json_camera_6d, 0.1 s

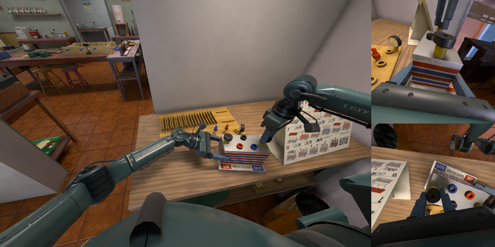R 315 57 481, 0 74 67, -86 35 -39, 33. L 167 111 543, 96 25 14, -6 66 -74, 88. Base. Camera 506, 0 -74 -67
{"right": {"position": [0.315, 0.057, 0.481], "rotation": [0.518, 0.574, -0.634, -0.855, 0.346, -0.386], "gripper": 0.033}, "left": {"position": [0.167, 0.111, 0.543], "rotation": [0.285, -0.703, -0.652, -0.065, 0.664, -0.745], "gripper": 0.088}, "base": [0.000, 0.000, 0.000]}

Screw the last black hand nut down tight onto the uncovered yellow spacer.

{"right": {"position": [0.315, 0.057, 0.482], "rotation": [0.418, 0.609, -0.674, -0.909, 0.279, -0.311], "gripper": 0.026}, "left": {"position": [0.167, 0.111, 0.543], "rotation": [0.286, -0.701, -0.653, -0.067, 0.665, -0.744], "gripper": 0.080}, "base": [0.000, 0.000, 0.000]}
